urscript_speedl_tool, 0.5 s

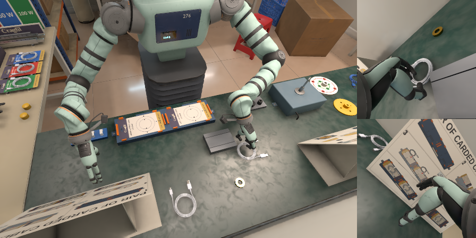R -261 614 245, 0 100 0, 29 0 -96, 81, tips 13 -10 103, 18 89 104, 3 90 105. L 296 705 388, 0 100 0, -63 0 77, 14, tips 14 -21 90, 14 -58 91, 5 -37 61. Base. Camera 723, 2 81 59, 100 -2 0

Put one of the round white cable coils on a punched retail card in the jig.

speedl(in_tool([0.000, 0.000, 0.000, 0.00, 0.00, 0.00]), a=5) # right
rq_move(0) # right
set_thumb([0.000, 0.000, 0.000]) # right
set_index([0.000, 0.000, 0.000]) # right
set_middle([0.000, 0.000, 0.000]) # right
speedl(in_tool([-0.014, -0.024, -0.025, 0.00, 0.01, -0.65]), a=5) # left
rq_move(203) # left
set_thumb([0.000, 0.000, 0.000]) # left
set_index([0.000, 0.000, 0.000]) # left
set_middle([0.000, 0.000, 0.000]) # left
set_base([0.000, 0.000, 0.000])
